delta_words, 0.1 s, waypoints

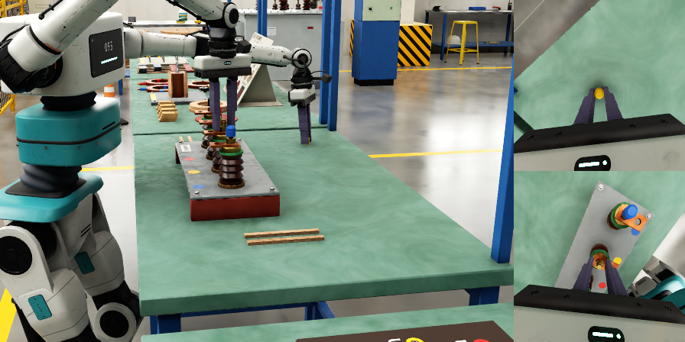R -79 357 1598, 0 100 0, -87 0 -49, 28. L 160 516 2099, 9 100 -4, -33 0 -94, 21. Base. Camera 532, 0 28 96, 100 0 0

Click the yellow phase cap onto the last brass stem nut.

R up 12 ccw 1 L left 10 up 20 near 19 cw 1 close 21 B500500500
